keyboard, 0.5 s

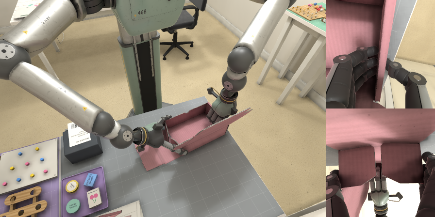R 33 638 394, 74 57 36, -43 -1 90, 126, tips 0 -82 141, 23 78 144, 0 79 144, -23 78 145. L 223 651 465, 0 100 0, 88 0 47, 6, tips 0 12 143, 23 -12 145, 0 -13 145, -23 -13 146. Base. Camera 686, -2 77 64, 100 2 0

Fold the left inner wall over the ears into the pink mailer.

R> a25 r17 s5 i2 e1 thumb 0 1 1 index 0 -4 3 middle 0 0 1 ring 0 3 -1 L> x6 thumb 0 -1 -1 index 0 2 0 middle 0 2 0 ring 0 1 0
